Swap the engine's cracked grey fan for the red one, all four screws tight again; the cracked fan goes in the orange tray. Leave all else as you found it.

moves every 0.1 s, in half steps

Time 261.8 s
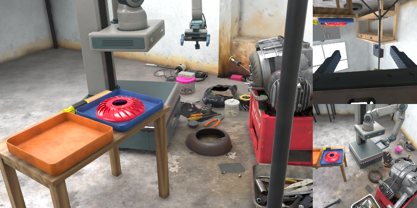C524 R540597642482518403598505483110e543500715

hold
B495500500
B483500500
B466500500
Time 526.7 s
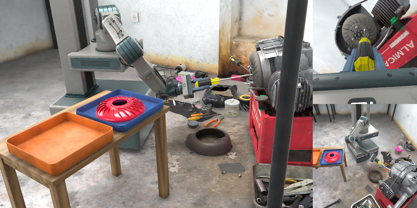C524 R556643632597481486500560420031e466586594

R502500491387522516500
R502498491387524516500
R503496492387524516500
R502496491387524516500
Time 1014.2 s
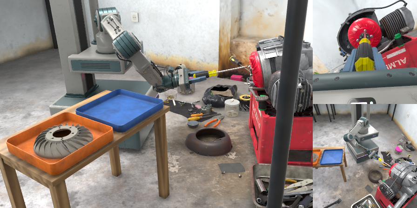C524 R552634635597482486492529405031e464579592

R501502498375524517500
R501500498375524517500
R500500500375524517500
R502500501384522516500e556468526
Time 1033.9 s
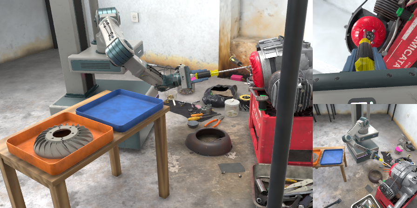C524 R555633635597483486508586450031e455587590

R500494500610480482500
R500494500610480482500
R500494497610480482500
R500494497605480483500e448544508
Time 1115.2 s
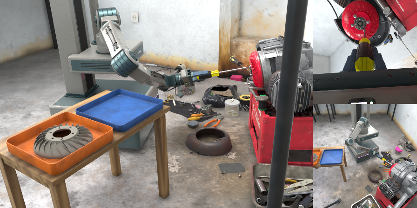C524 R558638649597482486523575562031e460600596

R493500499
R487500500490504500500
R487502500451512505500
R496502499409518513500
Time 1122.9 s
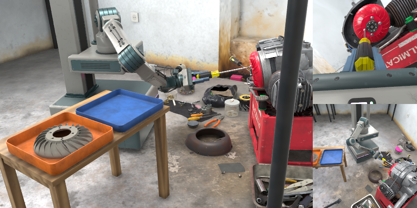C524 R558640649597482486498553415031e467596597

R502496501526496495500
R503498500529496495500
R503498500529496495500
R501498498528496494500
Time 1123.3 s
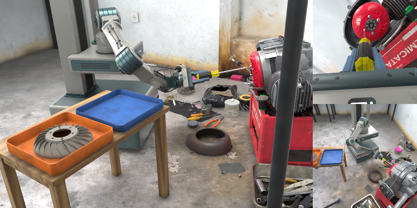C524 R558640649597482486503569428031e465598596

R501496498526496495500
R501496498526496495500
R503498500526496495500
R503498500528496494500
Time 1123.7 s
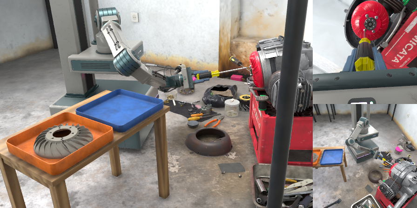C524 R558640649597482486507581442031e462599596

R502498501529496495500e499506502
R501496498529496495500e512492501
R501498498526496495500
R501498498526496495500
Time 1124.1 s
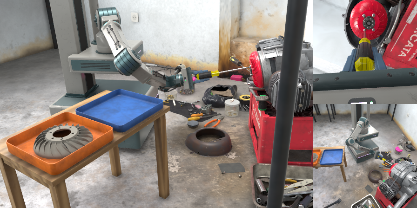C524 R558639649597482486511591459031e463599596

R503498500528496494500
R501498498529496495500
R501498498528496496500e506496499
R501496498528496496500e520484500
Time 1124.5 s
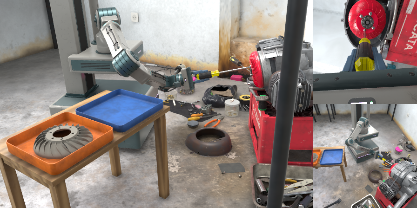C524 R558639650597482486515596478031e461600596

R501498498529496495500
R501498498529496495500
R500500500500500500500
hold
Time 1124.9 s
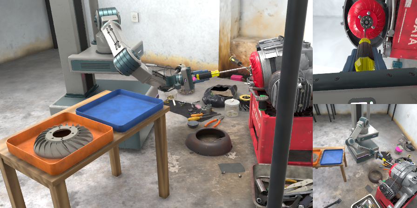C524 R558639649597482486517598488031e462599596

hold
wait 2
R497500500
R486502502
R477504500493502502500
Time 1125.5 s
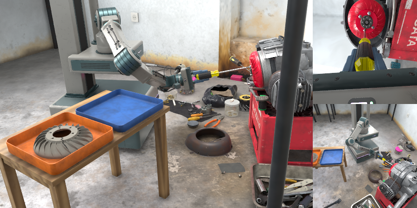C524 R557639650597482486516598485031e463599596

R479508481462508506500
R488512457427514509500
R492516433406516513500
R491518420403518514500
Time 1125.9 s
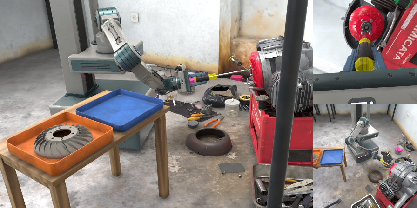C524 R554642642597482486508583445031e464592594

R493516431403518514500
R497510452409518513500
R498504476440512509500
R501502493475506503500
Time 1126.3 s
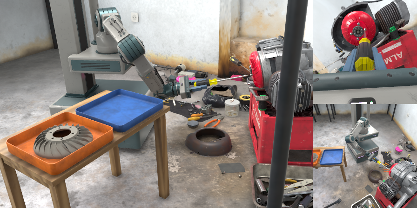C524 R553644632597482487494539408031e468583594

hold
R502500501
hold
hold
R500498500503500500500
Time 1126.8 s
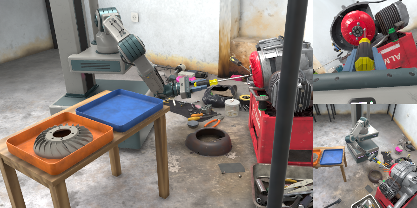C524 R553644632597482486494537407031e468584594

R503498500507498498500
R504500501507498498500
R507500501
R507498501
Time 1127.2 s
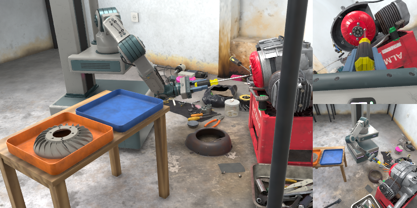C524 R554644632597482486495541409031e468584594

R508496499
R508498499
R500500500
hold
hold
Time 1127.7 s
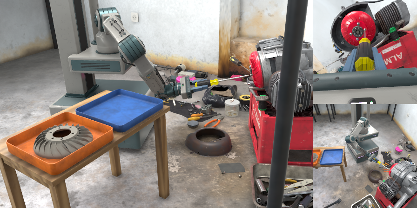C524 R554644632597482486495540409031e469584594

hold
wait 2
R499498502458508505500
R499498502422516513500
R502498501434514510500
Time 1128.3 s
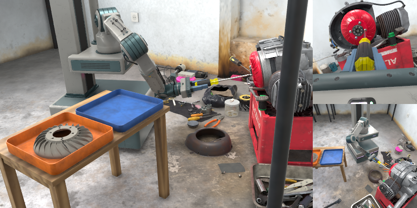C524 R554644632597482486489515402031e472582595

R504498498472506504500
R502500497
R502498497
R502500497
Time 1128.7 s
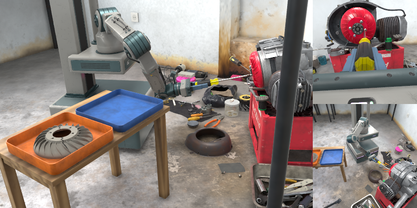C524 R554644632597482486486502401031e474581596

R502500494
hold
R502500494
R502500494
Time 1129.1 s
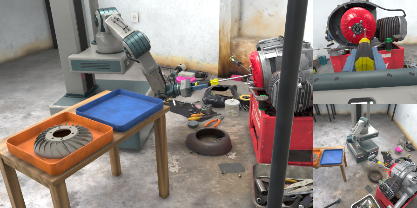C524 R554644631597482487487502401031e474581596

R502502494
R501502496
R501502496
R503498500
